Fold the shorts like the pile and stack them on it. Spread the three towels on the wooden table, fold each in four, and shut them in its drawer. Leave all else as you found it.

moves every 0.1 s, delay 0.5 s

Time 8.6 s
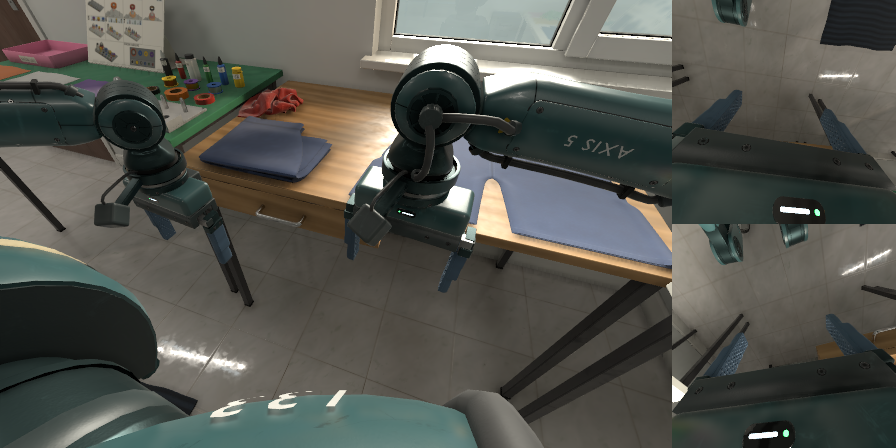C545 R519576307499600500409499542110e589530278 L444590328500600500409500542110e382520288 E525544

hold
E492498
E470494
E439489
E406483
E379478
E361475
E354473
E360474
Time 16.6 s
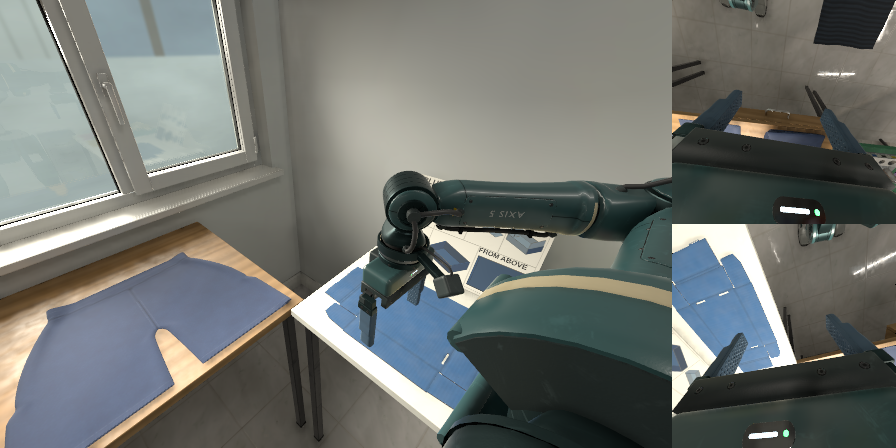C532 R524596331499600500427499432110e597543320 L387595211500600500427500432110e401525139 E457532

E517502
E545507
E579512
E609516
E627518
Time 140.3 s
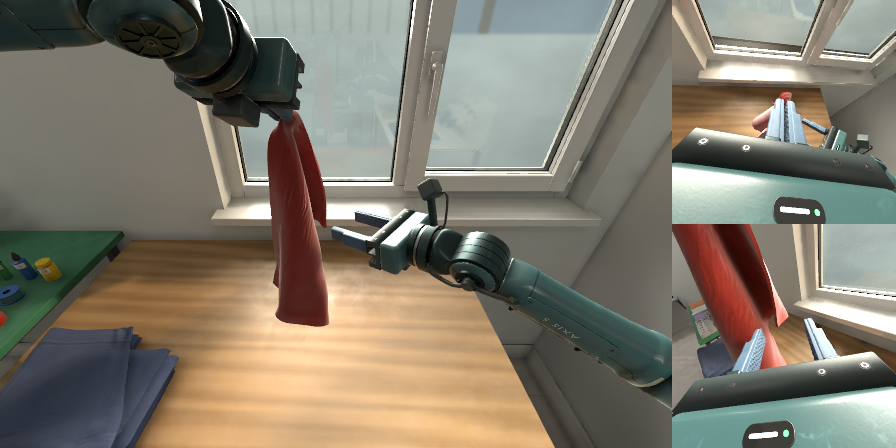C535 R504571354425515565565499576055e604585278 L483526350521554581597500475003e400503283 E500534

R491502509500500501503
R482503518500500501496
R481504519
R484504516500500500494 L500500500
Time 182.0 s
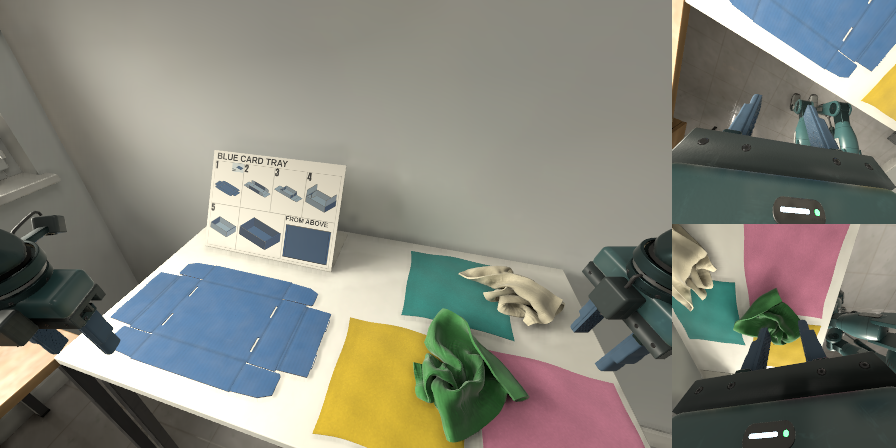C535 R583586305500599510500510401040e634546246 L418589305500600510600500499060e367540245 E500534

B489479467
B490481470
B491482473
B492484476
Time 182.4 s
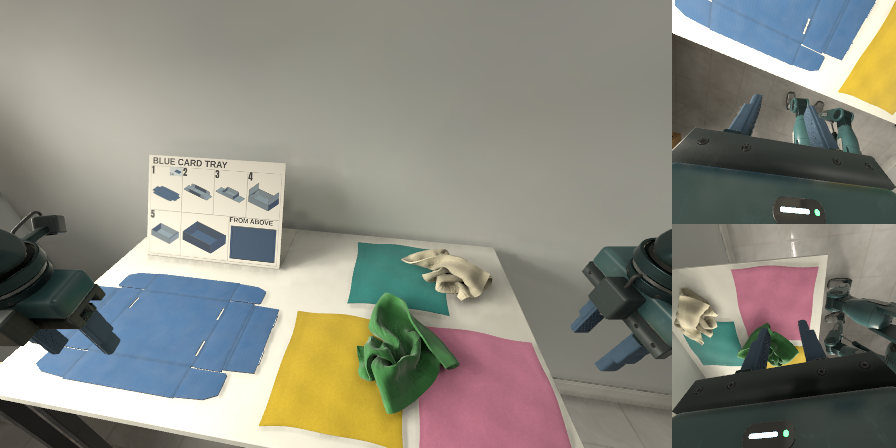C535 R583586305500599510500510401040e634546246 L418589305500600510600500499060e366540245 E500534

B493486478
B494488481
B495490483
B496491486
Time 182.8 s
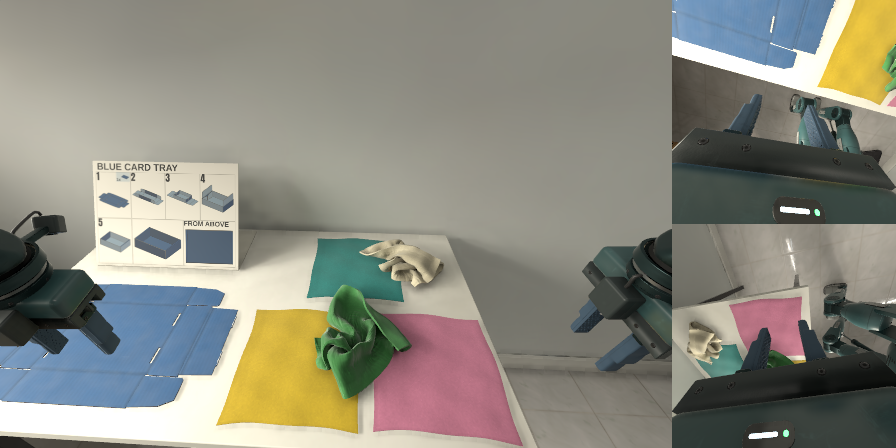C535 R583586305500599510500510401040e634546246 L418589305500600510600500499060e367540245 E500534

B497493489
B498495492
B498497495
hold
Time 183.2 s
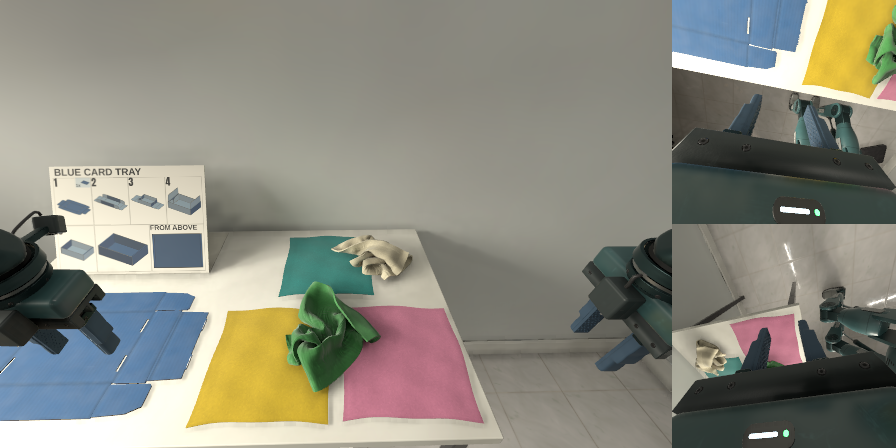C535 R583586305500599510500510401040e634546246 L418589305500600510600500499060e367540245 E500534

hold
hold
hold
hold
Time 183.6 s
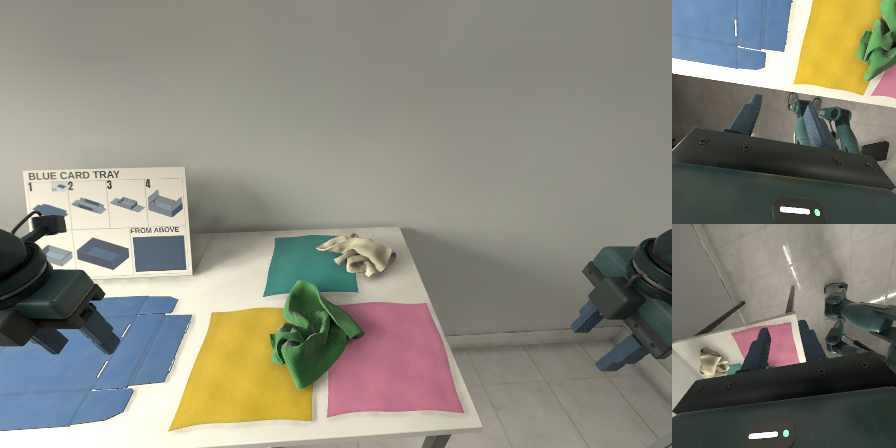C535 R583586305500599510500510401040e634546246 L418589305500600510600500499060e366540245 E500534

hold
E500511
E500529
E500543
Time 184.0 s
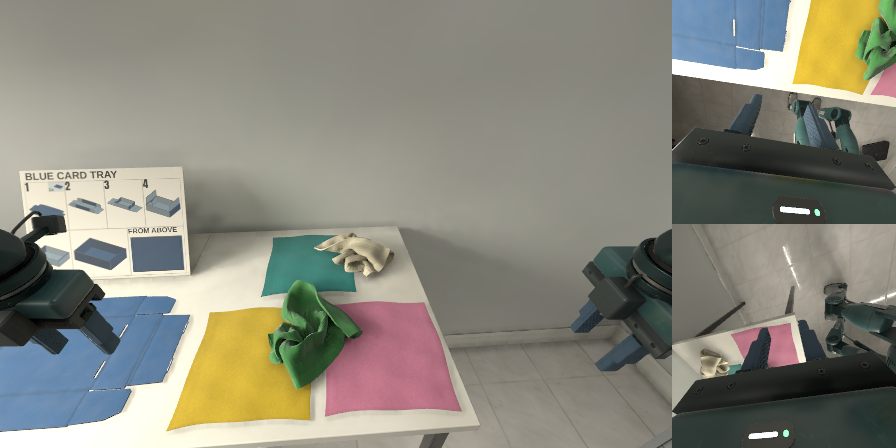C535 R583586305500599510500510401040e634546246 L418589305500600510600500499060e367540245 E500534

E500539
hold
hold
hold
hold
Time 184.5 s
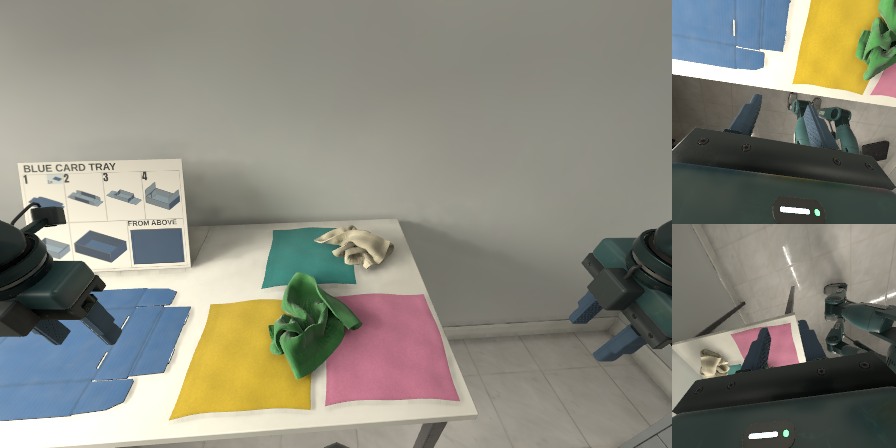C537 R583585305500599510500510401040e634545246 L418588306500600510600500499060e367539246 E500537

hold
hold
L502500500
L511500502502499500500
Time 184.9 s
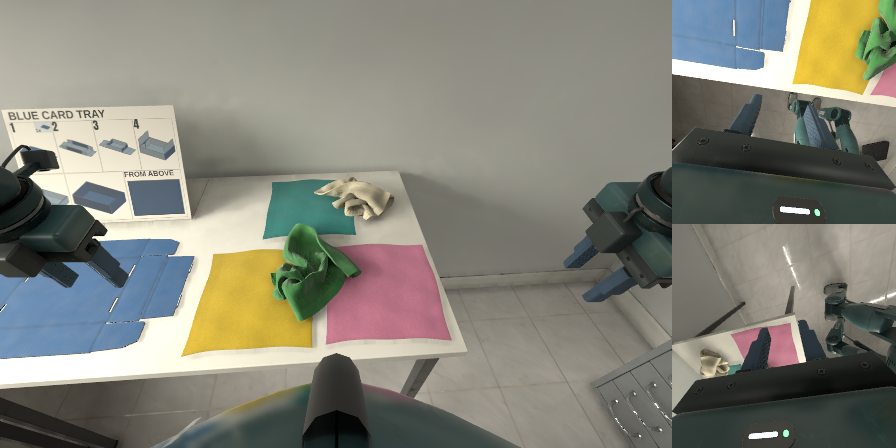C545 R583582306500599510500510401040e634542247 L418585307500600510600500499060e367536247 E500545

L521501504505499500500
L531502505507499500500
L538502507508498500500
L540503509509497500500
L540503510509497500500
L540503510509498500500e520489541
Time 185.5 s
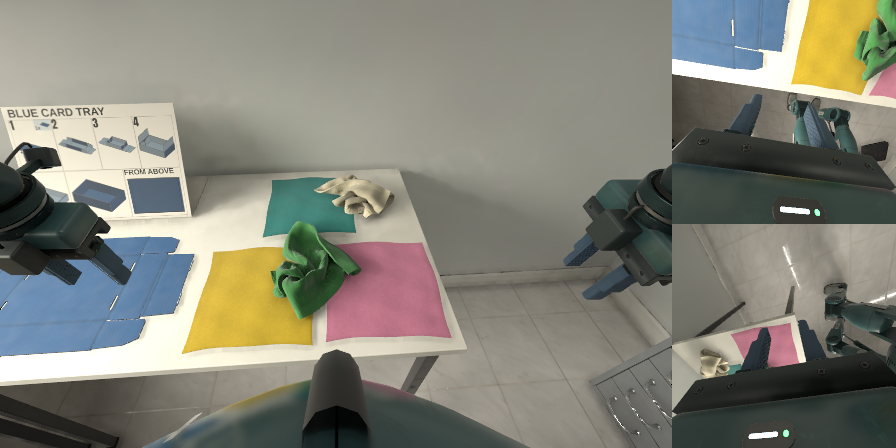C545 R583582306500599510500510401040e634542247 L420585308500599511600500500060e367535249 E500545

L540504510509499500500
L540504511510501500500
L539504512510504499500
L539505514510505499500
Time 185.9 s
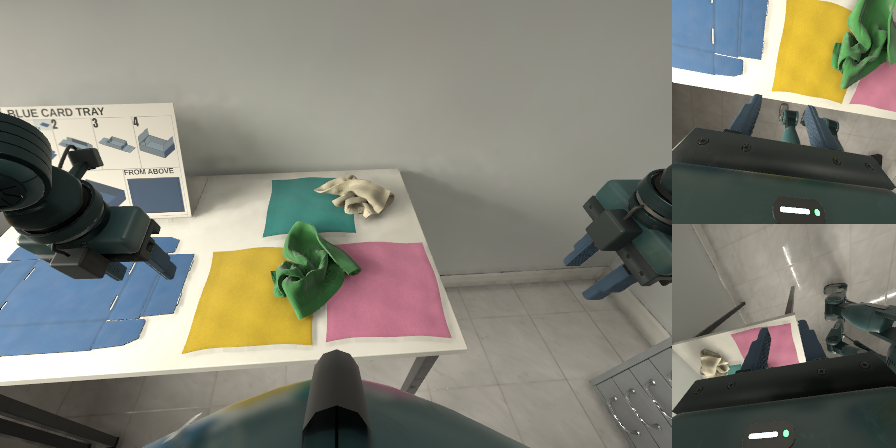C545 R583582306500599510500510401040e634542247 L435586311499597523600500503060e371533261 E500545

L539506515510506499500
L539507515510506500500
L536507516510505500500
L528506513508504499500
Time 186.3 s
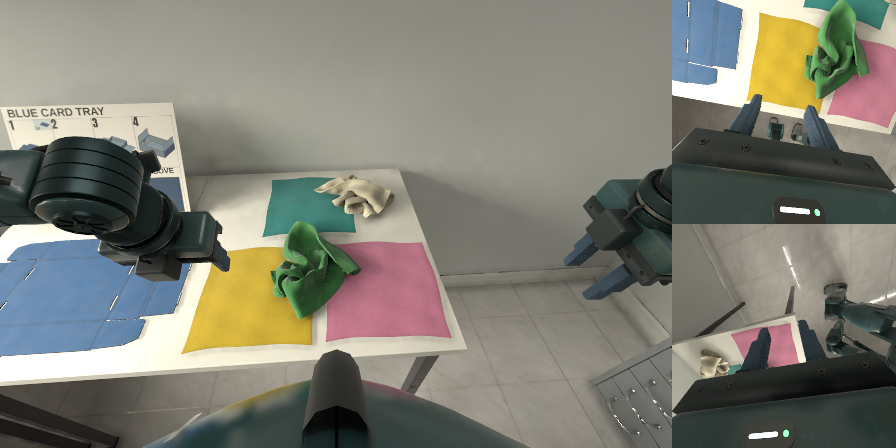C545 R583582306500599510500510401040e634542247 L453588315498593536600501504060e381529280 E500545

L519504509506503499500
L509502504
L503500501501501500500
hold
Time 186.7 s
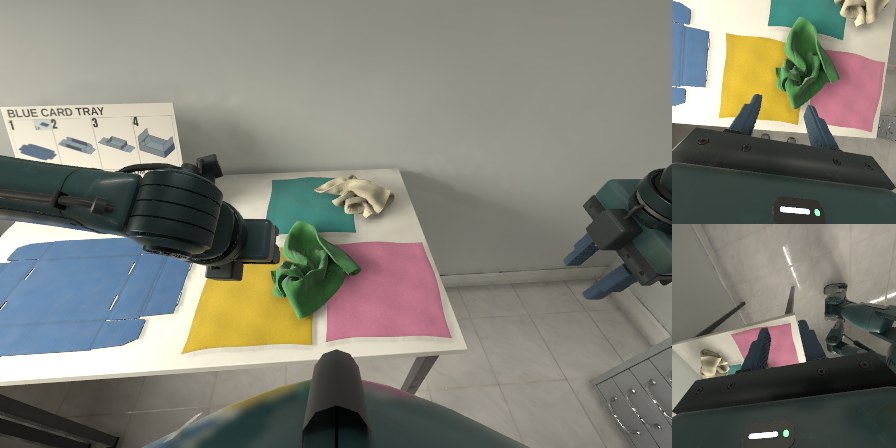C545 R583582306500599510500510401040e634542247 L470590322502586550600500496060e395530295 E500545

L500500500
L500500500500500499503
L504500500500497497500
L510500500500494494495
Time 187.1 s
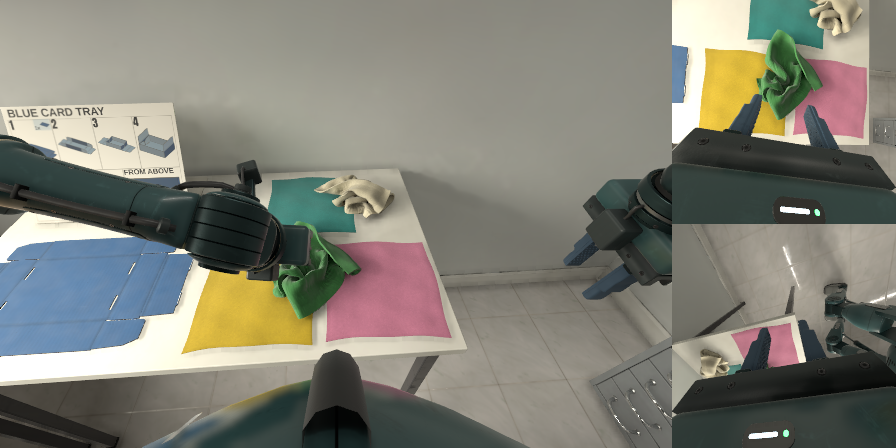C545 R583582306500599510500510401040e634542247 L479592326505582558600500491060e403532301 E500545

L515501500500491492500
L516502501500489490494
L517502502501488489500
L517503501501488489500
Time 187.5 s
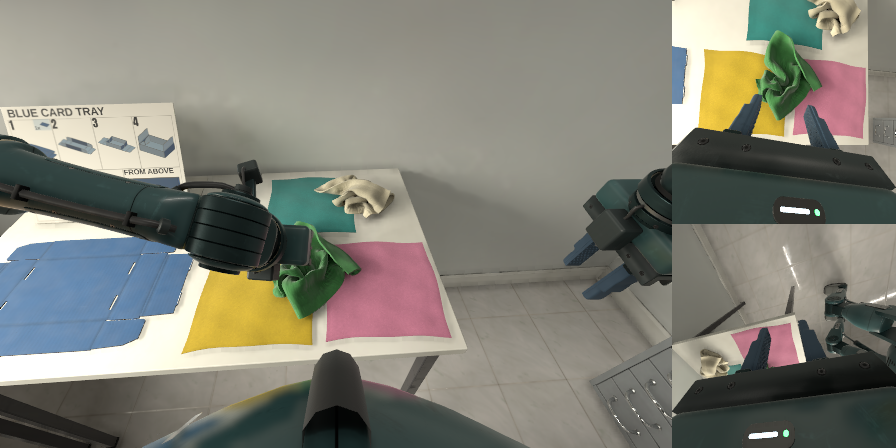C545 R583582306500599510500510401040e634542247 L480592326506581558600500491061e403533301 E500545

L516504502501489489500
L515505502501489489496e511511505
L514506502500488489500e511510505
L513506503500488489497
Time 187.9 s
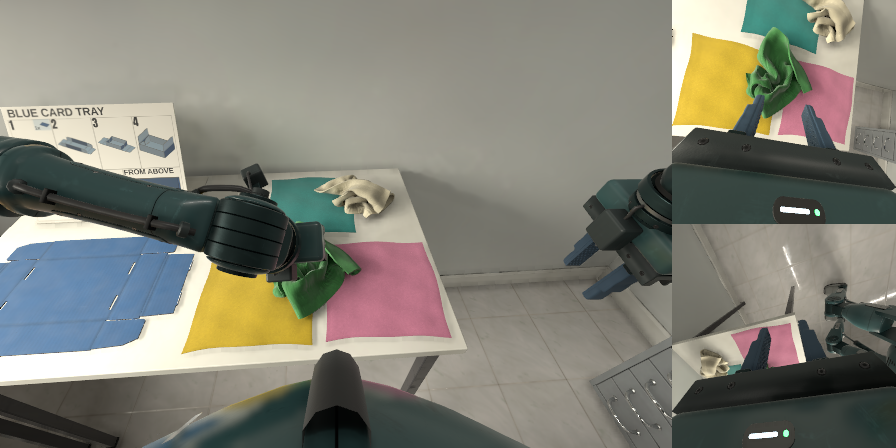C545 R583582306500599510500510401040e634542247 L485593326508581559599488504053e408536303 E500545

L512507503501489489500
L511508504501488489500
L511509504501488489500
L510510505501489489495
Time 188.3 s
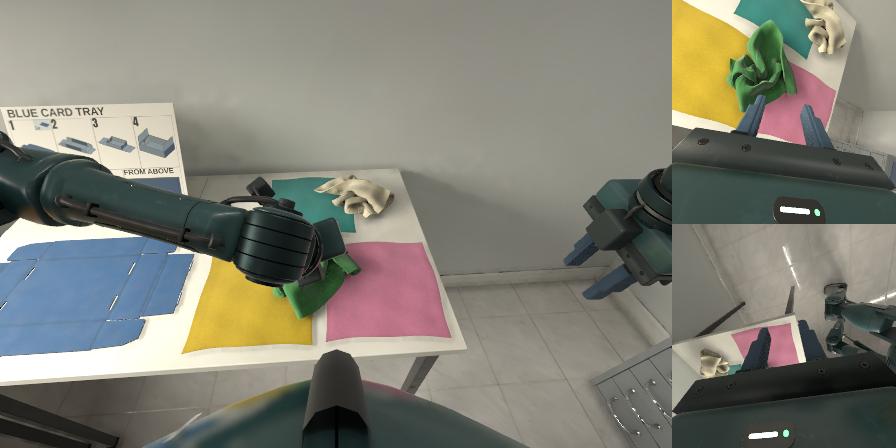C545 R583582306500599510500510401040e634542247 L493595327510578562593471521049e414541306 E500545

L509510505501489489500
L508511505501488489500
L508512505500488489500
L507512505500489489495
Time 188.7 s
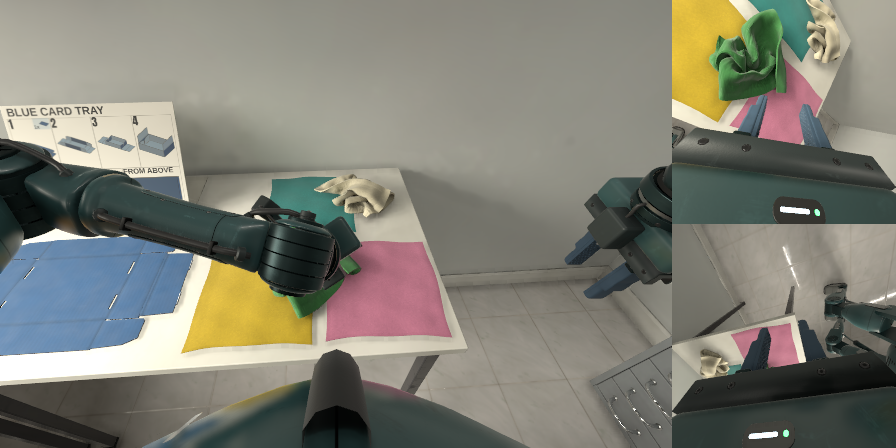C545 R583582306500599510500510401040e634542248 L498597328512576564582456537046e419547308 E500545

L506513506501489489500
L505514506501488489500
L504515506501488489500
L503516506501489489496
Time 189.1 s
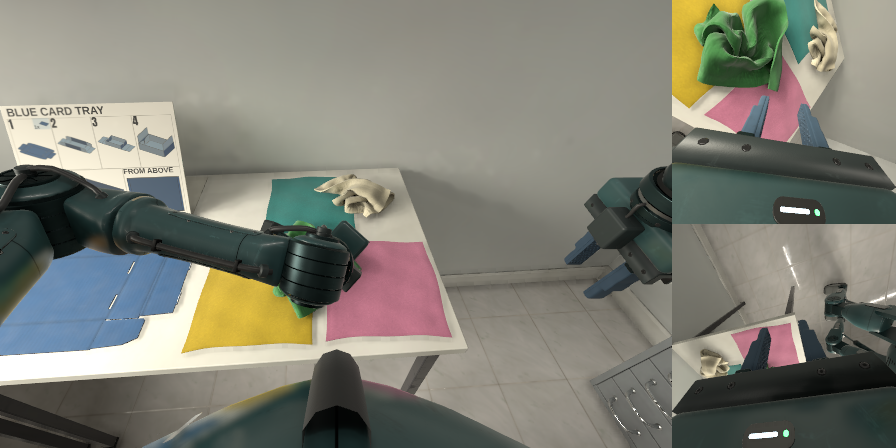C545 R583582306500599510500510401040e634542248 L502602331512573567565443550041e422555307 E500545

L503517506501489489500
L502517507501489489500
L501517508501489490500
L500520508500491491500
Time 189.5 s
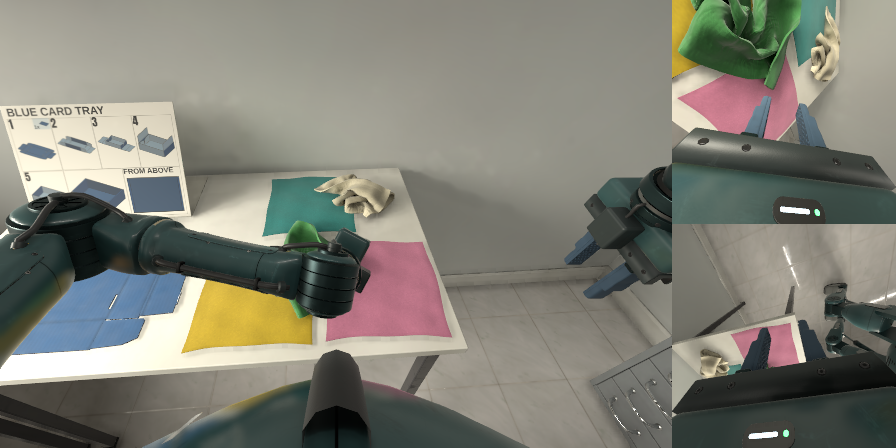C545 R583582306500599510500510401040e634542248 L505608333512570570542432560036e425565305 E500545

L500529510500495494500
L500536512500498498503
L500532510500500500500e504508495
L499523507500501501495
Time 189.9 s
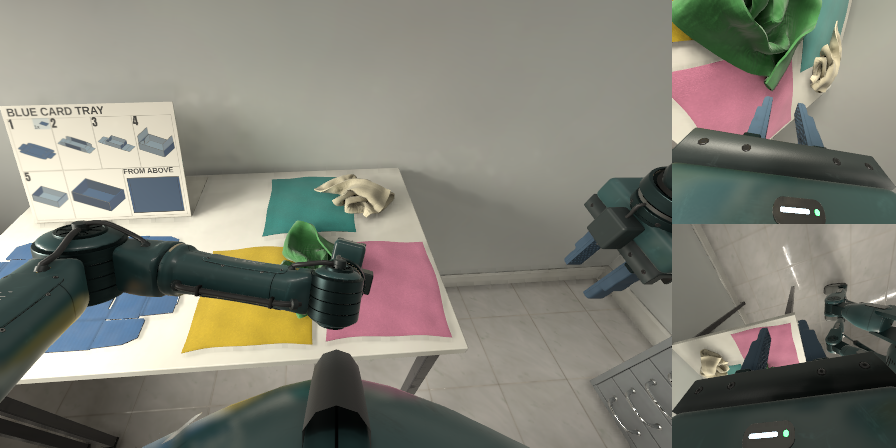C545 R583582306500599510500510401040e634542248 L507615336512567573522426564032e426571303 E500545

L499512504
L499504501500500500500
L500500500
hold
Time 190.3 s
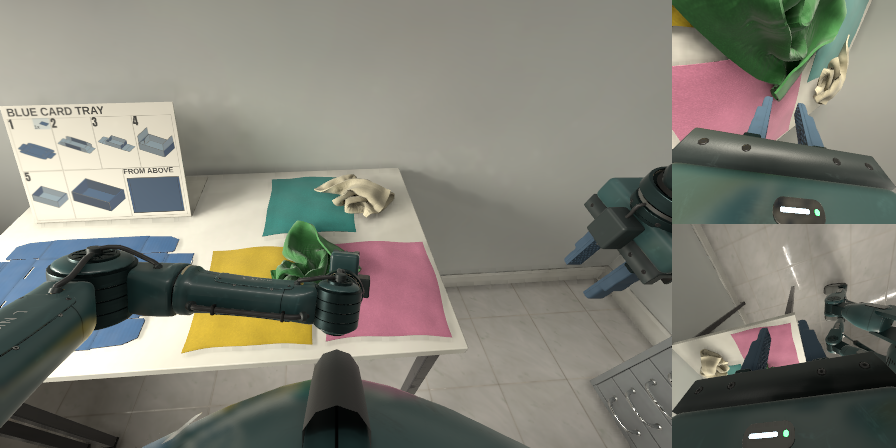C545 R583582306500599510500510401040e634542248 L507627341511566574509425566035e427578299 E500545

hold
hold
L501500503
L501499507
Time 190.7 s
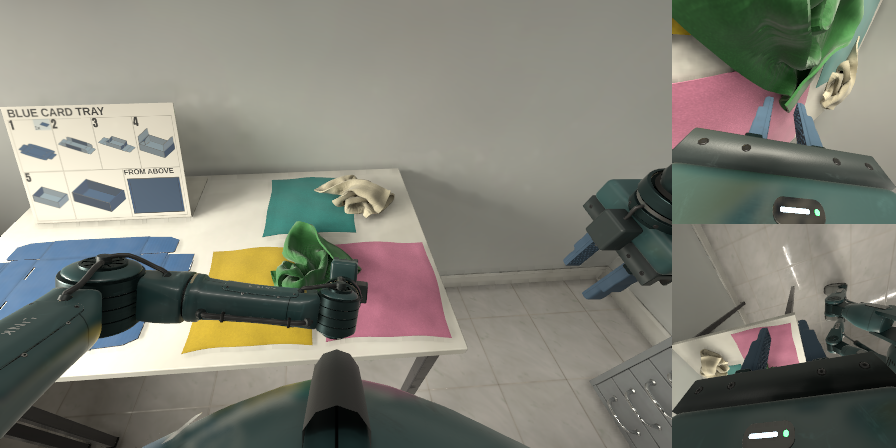C545 R583582306500599510500510401040e634542247 L506634343511566574509425565030e428580298 E500545

L501499508
L502500508
L502500508
L502499509
L501499510
L501500509
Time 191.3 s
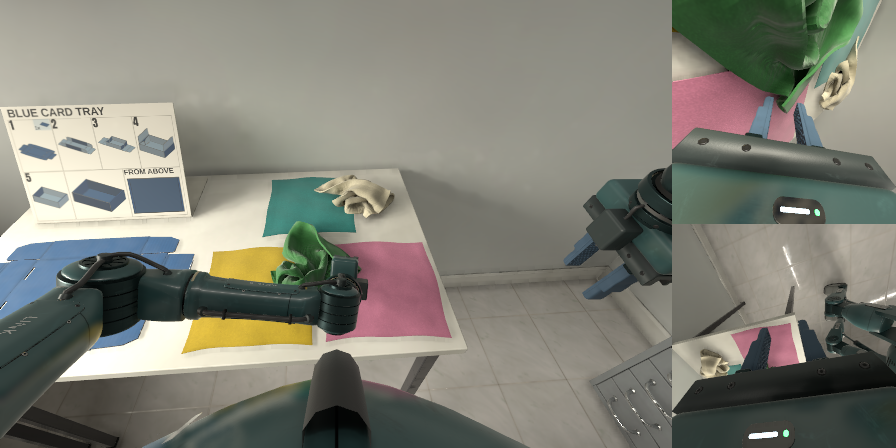C545 R583582306500599510500510401040e634542247 L507634345511566574509425565030e428580299 E500545

L501500507
L501500505
L500500503
hold
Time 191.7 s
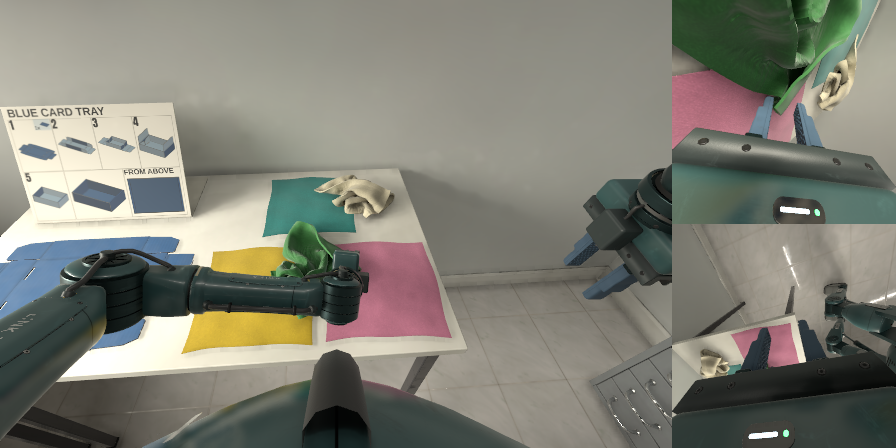C545 R583582306500599510500510401040e634542247 L508634348511566574509425566030e429579299 E500545

hold
L500500500500500500492
hold
hold
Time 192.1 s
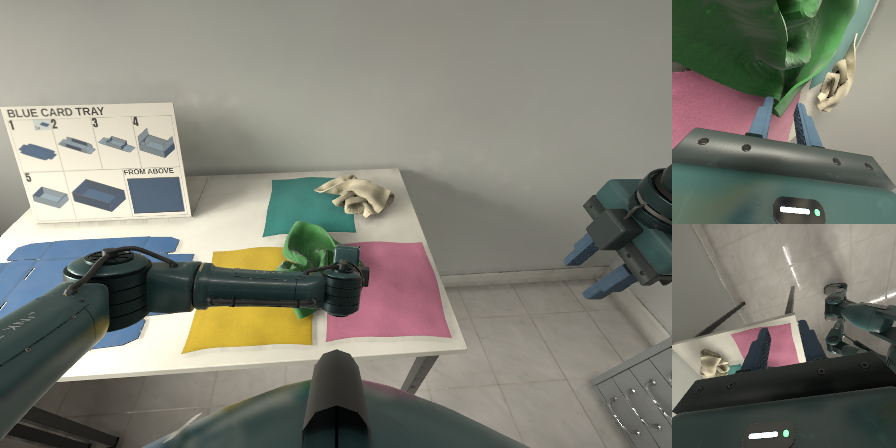C545 R583582306500599510500510401040e634542247 L508634351511566574509425566030e430579300 E500545

L500500499
L500501499500500500493
hold
L500501499500500500494
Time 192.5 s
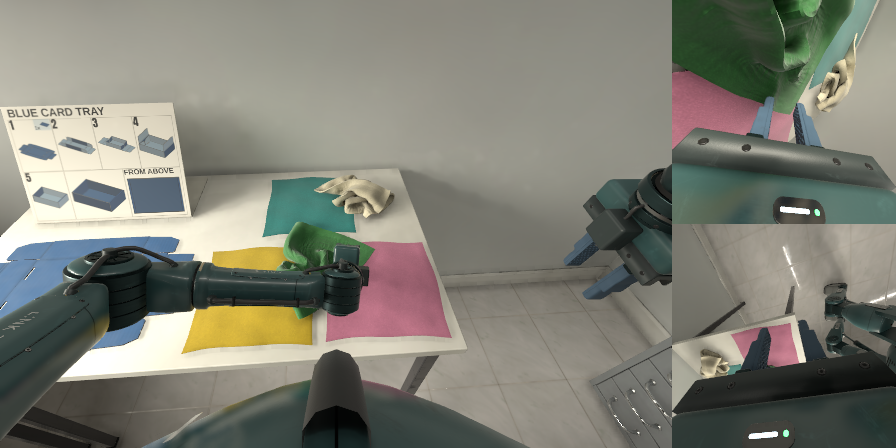C545 R583582306500599510500510401040e634542247 L508634351511566574509425565024e430579300 E500545

L500501499
L500501499500500500492
L500501499
hold
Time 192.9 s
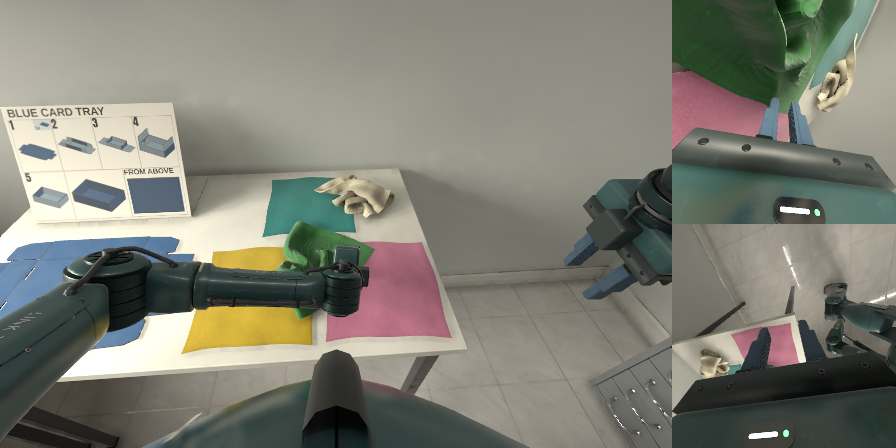C545 R583582306500599510500510401040e634542247 L508634351511566574509425566015e430579300 E500545

hold
hold
hold
hold
